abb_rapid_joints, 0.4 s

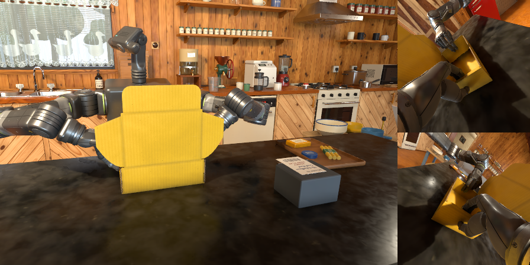R joints 95 50 -77 93 133 -60 -56, 510 -105 54, 1 38 -93, 3 93 38, 15, tips 15 33 123, 23 63 124, 6 63 124, -10 41 58, -21 41 52. L joints 91 46 -67 93 116 -72 -44, 510 121 45, 2 -16 -99, -3 99 -16, 4, tips 17 -39 122, 24 -58 125, 7 -59 125, -10 -43 56, -22 -42 51. Torso joints 176. Base. Camera 1272 -116 353, -92 29 -27, 30 95 1
T_ROB_R: MoveAbsJ [94.6,49.9,-77.1,92.6,133.1,-59.6,-56.0], vmax, fine, tool0;
T_ROB_R: g_MoveTo 15.3;
T_ROB_R: Set_thumb [14.7,32.8,122.7];
T_ROB_R: Set_index [23.2,62.8,124.4];
T_ROB_R: Set_middle [5.9,63.3,124.4];
T_ROB_R: Set_ring [-10.0,40.5,57.6];
T_ROB_R: Set_little [-21.4,40.6,52.4];
T_ROB_L: MoveAbsJ [91.2,46.2,-67.3,93.1,115.6,-71.8,-44.2], vmax, fine, tool0;
T_ROB_L: g_MoveTo 4.3;
T_ROB_L: Set_thumb [16.6,-39.3,122.4];
T_ROB_L: Set_index [24.1,-58.3,125.0];
T_ROB_L: Set_middle [6.5,-58.9,124.6];
T_ROB_L: Set_ring [-10.3,-43.3,55.7];
T_ROB_L: Set_little [-21.8,-41.6,50.7];
Set_torso [175.6];
Set_base [0.0,0.0,0.0];

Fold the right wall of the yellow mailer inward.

T_ROB_R: MoveAbsJ [97.0,49.5,-79.6,92.7,132.3,-59.9,-54.8], vmax, fine, tool0;
T_ROB_R: g_MoveTo 0.0;
T_ROB_R: Set_thumb [18.8,64.2,109.5];
T_ROB_R: Set_index [20.6,44.8,118.2];
T_ROB_R: Set_middle [5.2,46.0,116.4];
T_ROB_R: Set_ring [-10.1,41.9,56.2];
T_ROB_R: Set_little [-21.1,40.7,52.1];
T_ROB_L: MoveAbsJ [90.6,46.0,-67.7,92.6,115.5,-71.8,-44.3], vmax, fine, tool0;
T_ROB_L: g_MoveTo 0.0;
T_ROB_L: Set_thumb [19.3,-54.4,116.4];
T_ROB_L: Set_index [21.9,-49.7,121.4];
T_ROB_L: Set_middle [5.4,-51.3,121.0];
T_ROB_L: Set_ring [-10.6,-42.4,55.7];
T_ROB_L: Set_little [-21.3,-41.7,50.8];
Set_base [-0.1,-0.1,0.0];
